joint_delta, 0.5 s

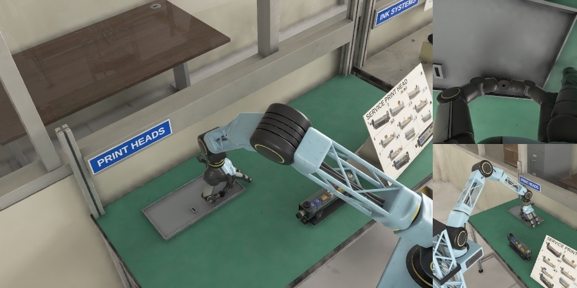R joints -17 54 -30 89 32 46 77, 801 -48 9, -1 -4 -100, -21 -98 4, 20, tips 0 -25 157, 30 118 163, 0 19 159, -30 116 164. Torso joints 479. Base. Camera 107 789 1279, 47 -56 -68, -81 -57 -8

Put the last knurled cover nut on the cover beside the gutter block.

R499496498500498504501485t500505498i500486510m500494498r500485510
